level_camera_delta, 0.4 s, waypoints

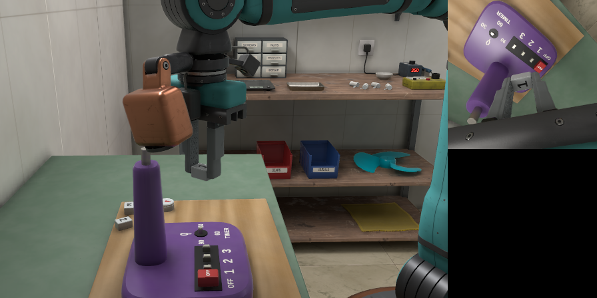R -29 224 597, 0 100 1, 82 1 -57, 28. Camera 425, 0 32 95, 100 0 0

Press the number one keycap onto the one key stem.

R507602475499430499472
